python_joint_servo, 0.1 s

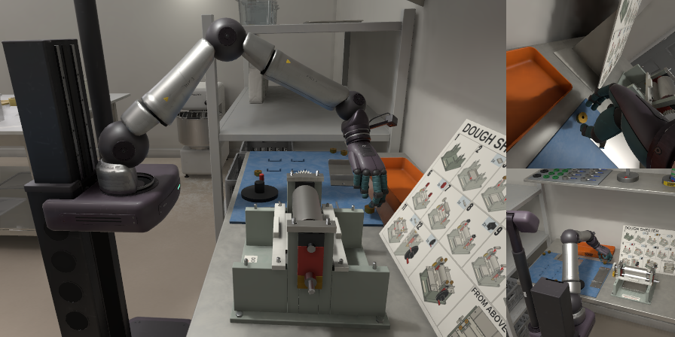R joints -22 48 -15 71 -30 63 101, 656 24 49, 0 0 -100, 26 -97 0, 36, tips 15 21 124, 24 72 125, 6 73 125, -10 41 66, -21 39 59. Torso joints 575. Base. Camera 450 -843 439, -9 94 -34, 100 8 -2
arm.servo_j([-0.379, 0.845, -0.256, 1.244, -0.519, 1.091, 1.769])
arm.gripper.move(0.036)
arm.move_thumb(0.015, 0.021, 0.124)
arm.move_index(0.024, 0.072, 0.125)
arm.move_middle(0.006, 0.073, 0.125)
arm.move_ring(-0.010, 0.041, 0.066)
arm.move_little(-0.021, 0.039, 0.059)
torso.move(0.575)
base.move(0.000, 0.000, 0.000)

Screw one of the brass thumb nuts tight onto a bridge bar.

arm.servo_j([-0.384, 0.870, -0.258, 1.250, -0.519, 1.068, 1.788])
